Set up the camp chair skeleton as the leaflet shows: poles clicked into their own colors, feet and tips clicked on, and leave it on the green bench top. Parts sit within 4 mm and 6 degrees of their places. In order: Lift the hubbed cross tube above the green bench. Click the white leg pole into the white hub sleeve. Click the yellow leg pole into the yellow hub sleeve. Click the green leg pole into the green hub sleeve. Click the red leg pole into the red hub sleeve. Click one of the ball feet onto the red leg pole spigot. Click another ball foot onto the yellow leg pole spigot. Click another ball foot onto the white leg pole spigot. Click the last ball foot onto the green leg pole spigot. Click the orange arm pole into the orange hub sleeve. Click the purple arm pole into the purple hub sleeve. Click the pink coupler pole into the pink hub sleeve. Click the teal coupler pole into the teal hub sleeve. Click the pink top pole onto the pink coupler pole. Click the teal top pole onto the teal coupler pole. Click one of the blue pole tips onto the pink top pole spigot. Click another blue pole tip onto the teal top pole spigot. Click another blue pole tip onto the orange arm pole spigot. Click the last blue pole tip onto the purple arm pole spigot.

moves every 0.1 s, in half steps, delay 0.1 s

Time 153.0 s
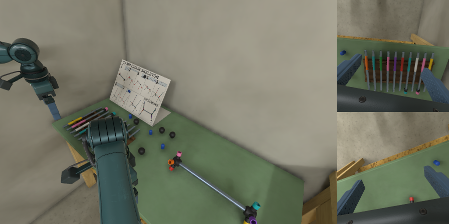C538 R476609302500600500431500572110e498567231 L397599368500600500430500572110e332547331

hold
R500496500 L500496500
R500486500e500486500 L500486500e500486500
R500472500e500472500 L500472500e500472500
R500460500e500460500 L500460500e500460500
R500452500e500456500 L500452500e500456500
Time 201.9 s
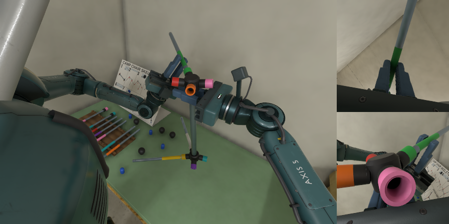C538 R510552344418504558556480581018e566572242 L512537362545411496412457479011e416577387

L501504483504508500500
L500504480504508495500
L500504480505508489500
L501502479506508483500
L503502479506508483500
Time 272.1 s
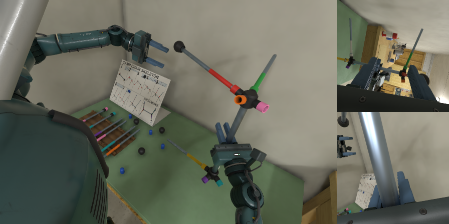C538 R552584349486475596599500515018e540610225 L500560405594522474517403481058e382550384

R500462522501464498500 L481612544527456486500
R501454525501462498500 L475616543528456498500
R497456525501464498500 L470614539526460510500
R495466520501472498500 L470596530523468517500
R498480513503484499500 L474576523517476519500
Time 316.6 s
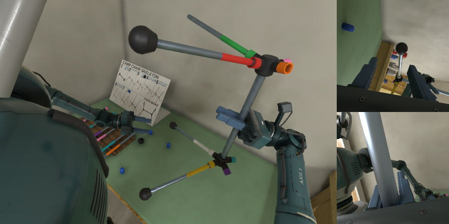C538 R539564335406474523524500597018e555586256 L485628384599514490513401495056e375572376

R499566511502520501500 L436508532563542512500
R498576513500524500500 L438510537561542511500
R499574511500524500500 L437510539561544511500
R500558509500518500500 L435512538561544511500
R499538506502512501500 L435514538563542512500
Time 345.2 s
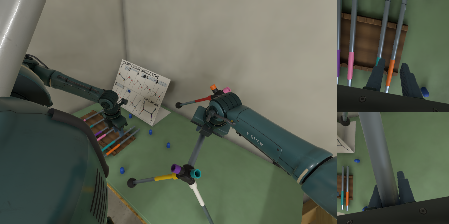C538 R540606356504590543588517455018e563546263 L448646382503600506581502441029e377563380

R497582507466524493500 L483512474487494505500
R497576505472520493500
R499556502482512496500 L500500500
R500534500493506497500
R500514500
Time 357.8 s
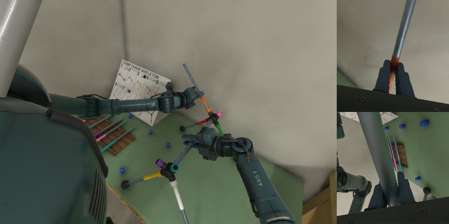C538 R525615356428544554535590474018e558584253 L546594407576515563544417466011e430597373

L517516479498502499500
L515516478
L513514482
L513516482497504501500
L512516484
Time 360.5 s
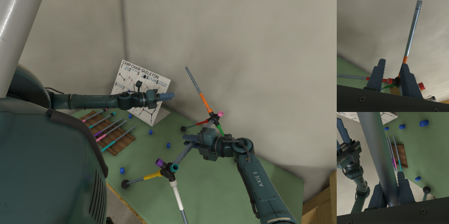C538 R525615356428544554535590474018e558585253 L507602407596507528523424440028e381588371

L405582486500536538500
L407582487496528540500
L404584488496520547500
L399588490493514552500
L392586489493512556500
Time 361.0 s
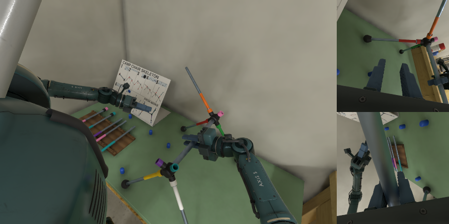C538 R525615356428544554535590474018e558585253 L481624403590544501534433434028e369567373

L387582491492512558500
L382570493494506559500
L375558494497498563500
L367544495500492566500
L366534498501488567500
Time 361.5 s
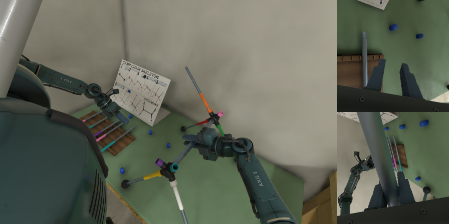C538 R525615356428544554535590474018e558585253 L453641400559581494559452435028e367553374

L366528498501486567500
L375522498501486563500
L402516498501490549500
L436510499500494533500
L470506499
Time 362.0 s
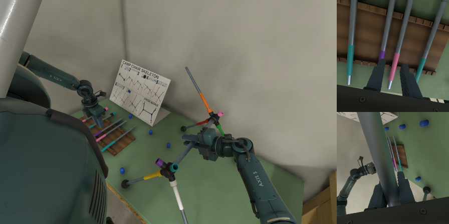C538 R525615356428544554535590474018e558585253 L418647400505600500582496442028e365543373

L494504499500500504500
L500502500499500502500
L503502499
hold
L504504502
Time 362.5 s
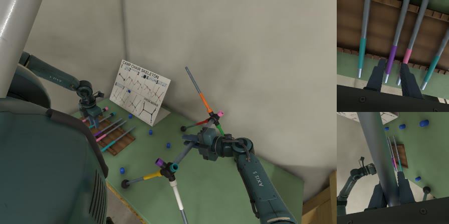C538 R525615356428544554535590474018e558585253 L415648400500600500582500443028e365543373

L502514501
L500530500500502500500
L500550500
L500562500499502502500
L500560500
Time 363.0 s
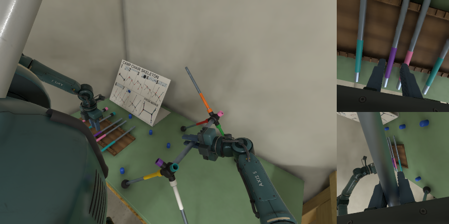C538 R525615356428544554535590474018e558585253 L415655400500600500582500442028e366552374

L500548500
L500534500
L500522500500500500472
hold
hold
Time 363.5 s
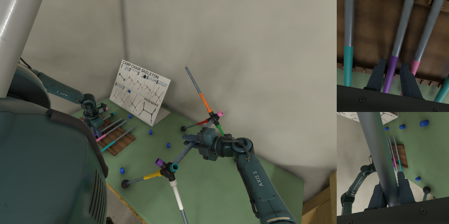C538 R525615356428544554535590474018e558585253 L415665399500600499581500442024e367559374

hold
hold
hold
L502498501
L502486501
L502468501
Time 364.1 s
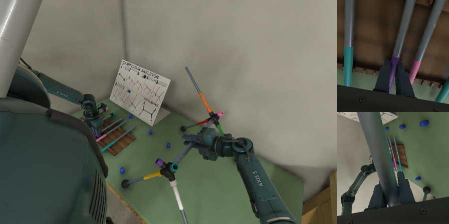C538 R525615356428544554535590474018e558585253 L415665399500600499581500442011e367559374

L508442497496504498500
L517422493492510494500
L534412481483518485500
L553414468475528479500
L571414458466538473500
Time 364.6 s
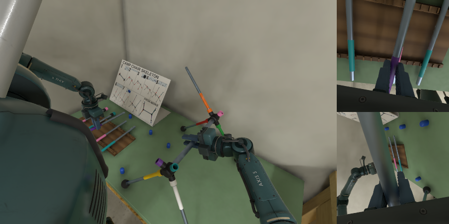C538 R525615356428544554535590474018e558585253 L420646396506599491575489435011e366546374

L580410452461542466500
L583412451462544460500
L582420453464542454500
L579430455469540450500
L575438458474536443500
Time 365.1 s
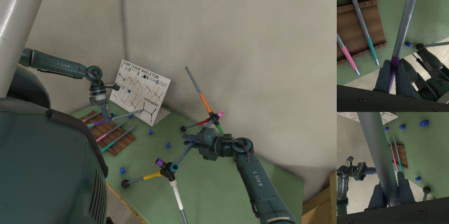C538 R525615356428544554535590474018e558585253 L441624384528584454536446423011e366547374

L574442460474534439500
L572444461476534440500
L565448465479530441500
L561452469482524440500
L559460473484518435500
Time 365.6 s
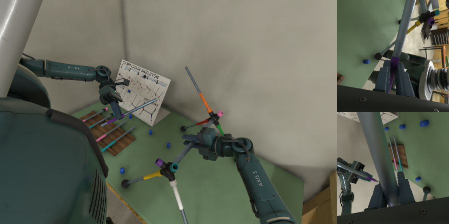C538 R525615356428544554535590474018e558585253 L460608372548546426472427437011e372563376

L559464475487512430500
L558468476488508428500
L555470477489506426500
L553470477489506426500
L551472480488502428500
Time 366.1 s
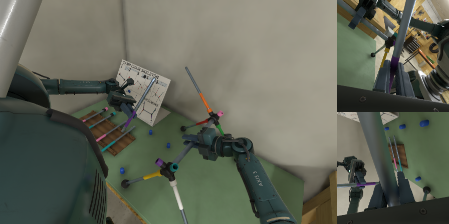C538 R525615357428544554535590474018e558585253 L475598366557500418426456448011e380583374

L550480484490496429500
L544488486490488429500
L540496490491480431500
L538502494490476433500
L536502495489476435500
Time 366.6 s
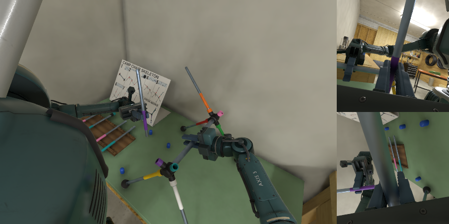C538 R525615357428544554535590474018e558585253 L486595362554460426419499442011e392601366

L534504494489476439500
L531504495491476440500
L529504494491476440500
L524504496491480454500
L515504496494488471500
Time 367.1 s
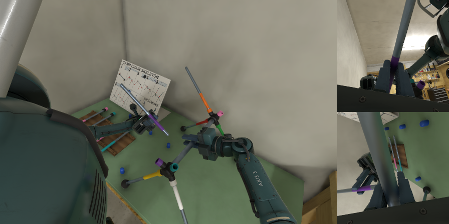C538 R525615357428544554535590474018e558585253 L494596361535426443445534424011e417617350

L507502499498494486500
hold
hold
L494498490
L485494475500500500500
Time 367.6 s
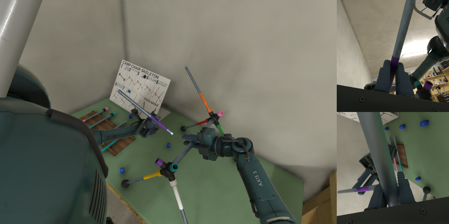C538 R525615357428544554535590474018e558585253 L495596360531423444449536422011e419618349

L477490456e452510479
L470488442
L463486429
L459484423
L458484420
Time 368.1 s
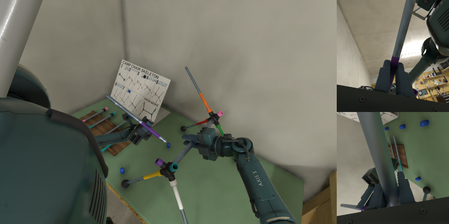C538 R525615357428544554535590474018e558585253 L486592343531423444450536422011e404620340

L459486423500502500500
L469490434
L484494450
L497502470
L505506485
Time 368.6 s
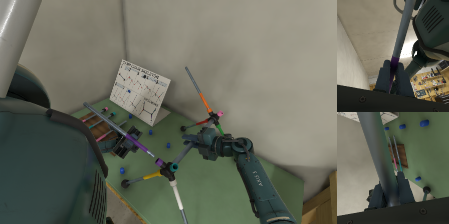C538 R525615357428544554535590474018e558585253 L479590328531423444449536422011e394621331

hold
hold
hold
L504502500
L509504500
L512508497
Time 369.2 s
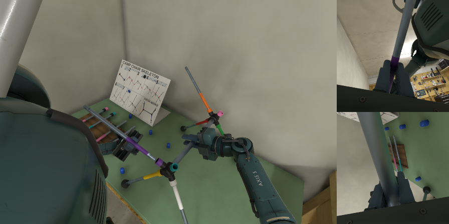C538 R525615357428544554535590474018e558585253 L480590327531423444449536422011e395621330

L515510496
L512508497e506500505
L510506498
hold
L504502500501500503500
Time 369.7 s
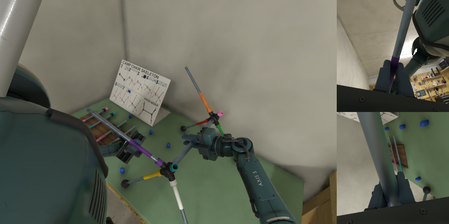C538 R525615357428544554535590474018e558584253 L483592326530423444449537422011e397622331

hold
hold
hold
L504506500
L512508499
L520514496499500502500
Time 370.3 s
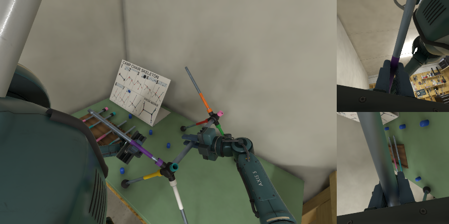C538 R525615357428544554535590474018e558584253 L484593326531423444449536422011e398622331

L525516494
L523516493
L520514494501498503500
L520516494
L520516496
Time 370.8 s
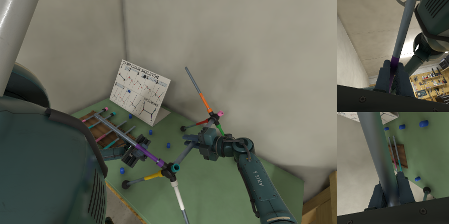C538 R526615356428544554535590474018e558584253 L487594324530422445450536421011e402623330

hold
hold
L512512499
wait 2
L512512497498498508500
L514512498496494509500
L514512498490490511500
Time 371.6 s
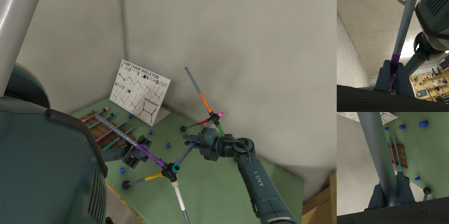C538 R526615356428544554536590474018e558584253 L489595324531422446450535421011e402623329

L514510498487488514500
L514510498488490512500
L514510498491494509500
L511512501495496506500
hold
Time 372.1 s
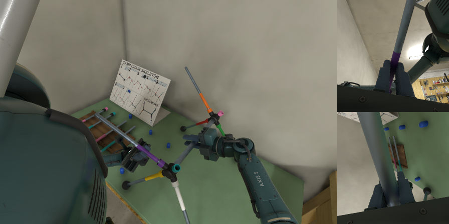C538 R526615356428544554535590474018e558584253 L490595324538419456454525415011e400624323

hold
L504506502
L496502505500500504500
L490498506
L485494508498500499517
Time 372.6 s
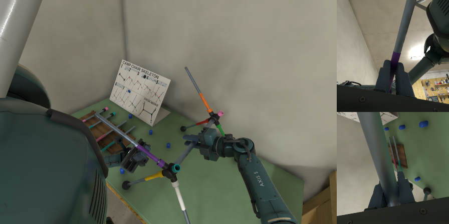C538 R526615356428544554535590474018e558584253 L490595324539419457455524414011e399623323

L488494506
hold
hold
L501502503
L497508505
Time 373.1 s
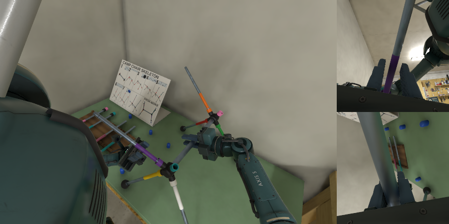C538 R525615357429544554535590474018e558584253 L487594325539418458455523414028e398623323

L492516512
L484532519
L483542523
L484536519
L490524513
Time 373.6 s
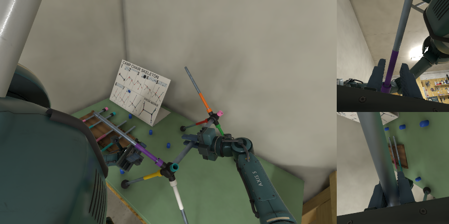C538 R525615357429544554535590474018e558584253 L484601328539418458455523414028e397623324

L497512507
L500506504
hold
hold
hold
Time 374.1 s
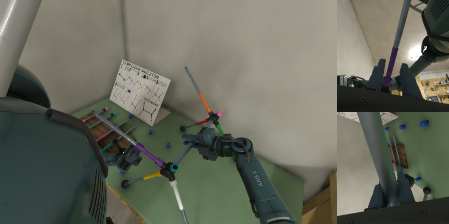C538 R525615357429544554535590474018e558584253 L483603330539418458455523414028e397623325

B500501498
R499518502499496502500 B499503496
R498518504 B498504492
R497518505498494499500 B497506489
R498518508498494499500 L502500501 B496508486
R498518508498492499500 B496510484
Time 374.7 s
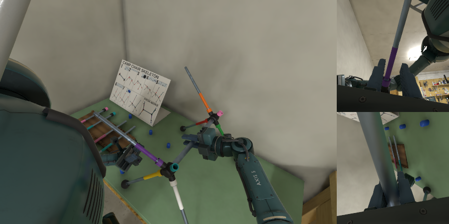C538 R525615357428544554535590474018e554584253 L483603329538418456452523415028e397623327

R498518510498492499500 B495511482
R497518512500492500500 B495511480
R496518514500490500500 B495512479
R496518514500490500500 B495513478
R496518514498490499500 B494514477
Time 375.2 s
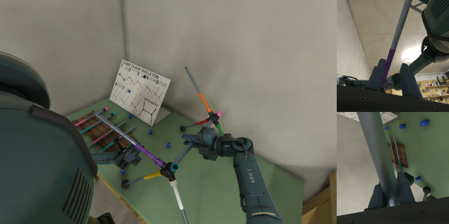C538 R525615356428544554535590474018e547583255 L481603329535418454447523419028e396623332

R497518516498490499500 B494513477
R495518515500492500500 B494513477
R495518515500492500500 B495513478
R496518514498492499500 B495512480
R496520514498492499500 B495510482
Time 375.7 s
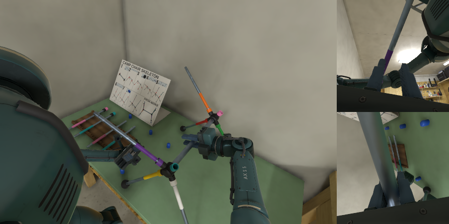C538 R525615356428544554535590474018e534581260 L480603329530418451440523424028e395623341

R497520512498494499500 B496509484
R498518510498494499500 B497508486
R498518508 B497507489
R499518506498498499500 B498505492
R498518504500498500500 B499503495
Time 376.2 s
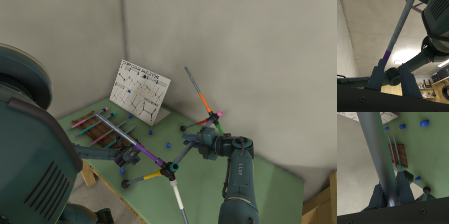C538 R525615357428544554535590474018e529580262 L479603329528418450436523427028e394623344

hold
hold
R502502501 L503502499505506509500
L503504495511514519500
L500506491518524528500
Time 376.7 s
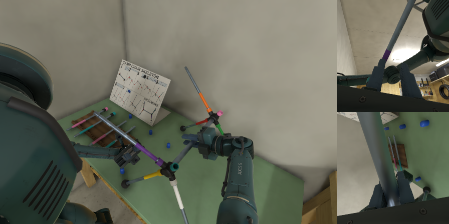C538 R525615357428544554535590474018e528579263 L479603329530421447433522429028e394623346

L498508486524532538500
L499510484529538547500
L497512483531540550500
L496512485533542551500
L493514486533540551500
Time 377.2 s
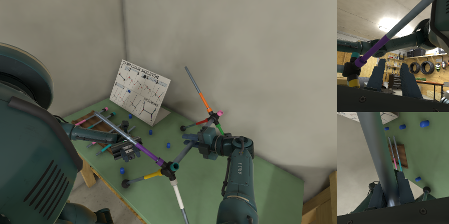C538 R525615357428544554535590474018e528579263 L478606325532454417407502463028e388613368

L488520497533534556500
L481526511533528556500
L471536533533516556500
L466546548535506557500
L460552561538500560500
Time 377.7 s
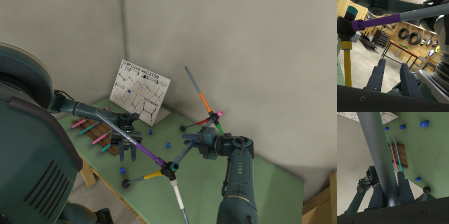C538 R525615357428544554535590474018e528579263 L472614330526497403411462477028e386596387

L457554568540498561500
L453556571540498561500
L450554572539496558500
L447548574536490555500
L443542582534484549500
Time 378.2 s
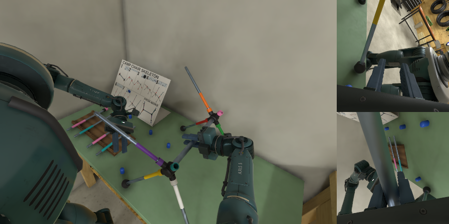C538 R525615357428544554535590474018e528579263 L460628348518544412442433454028e381574398

L437536592534476545500
L430532600535468543500
L426532604536464541500
L425530606535464539500
L427528603533466538500
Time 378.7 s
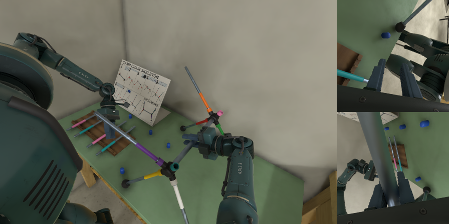C538 R525615357428544554535590474018e528579263 L441637375516575436487438423028e376547400

L427526598531466537500
L420524595530462534500
L411522590532458531500
L403520582532452526500e506436487
L395516576530446521500e501444485
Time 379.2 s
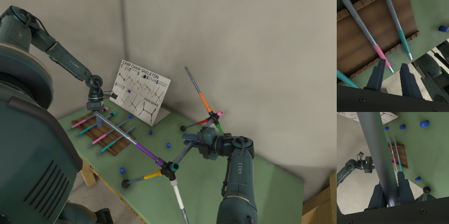C538 R525615357428544554535590474018e528579263 L419644399509593465534464413028e377529399

L392514573529444518500
L393512571529446518500
L396512566527450517500
L407510560525454516500
L428508545518464513500
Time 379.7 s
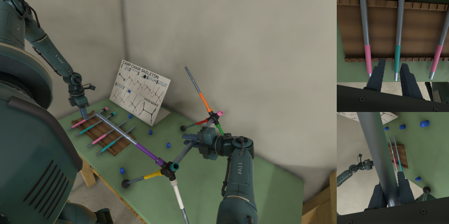C538 R525615357428544554535590474018e528579263 L392647417504600494575493434028e378521396

L450506530514476509500
L475504515507488503500
hold
L500500500
L500500500
hold
L502502501
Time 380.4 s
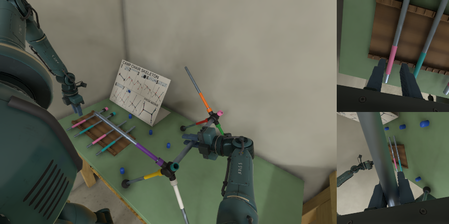C538 R525615357428544554535590474018e528579263 L385647421500600500582500443028e378521397

L501514498
R500506500 L501530498499500502500
R500508500 L501548498
R500512500 L500560500
R500514500 L500560500
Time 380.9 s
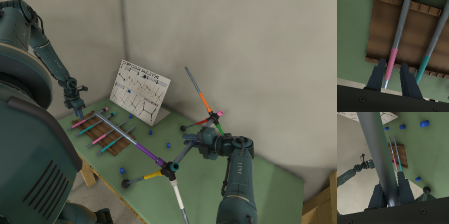C538 R525615357428544554535590474018e528579263 L385657421499600499582500443028e379530400

L500550500499502502500
L500532500
L500518500500500500472
L502508501
hold
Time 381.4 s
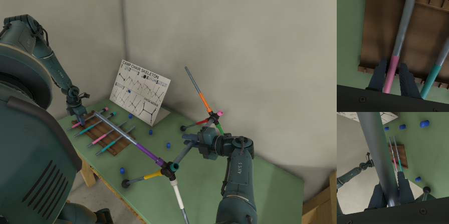C538 R525615357428544554535590474018e528579264 L385665420499600499582500442020e378537401

hold
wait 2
L500498500
L500486500
L502470501
L509450500
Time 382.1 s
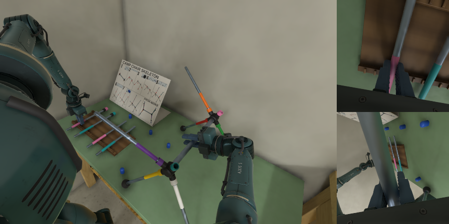C538 R525615357428544554535590474018e528579264 L385663420499600499582500442011e379534401

L521438497500502496500
L553440492497506488500
L585454485494510480500
L610466479495512473500
L625472475495514469500
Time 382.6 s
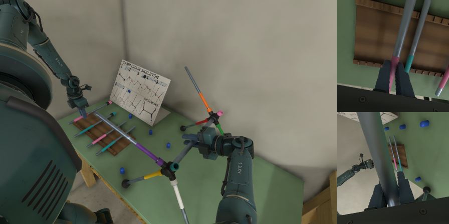C538 R525615357428544554535590474018e528579264 L398649418510599497578491438011e378523397

L629474475496514467500
L631474476495516469500
L624472477498516472500
L619470479499516473500
L619466479501516474500
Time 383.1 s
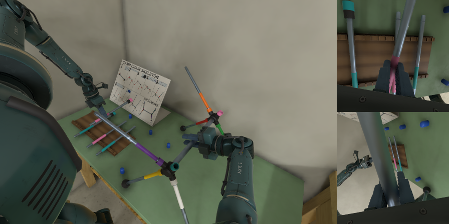C538 R525615357428544554535590474018e528579264 L431641411535593491563469429011e376527397

L623462479503518475500
L625460475503520475500
L625460475503520475500
L618460476502518477500
L613460476502518477500
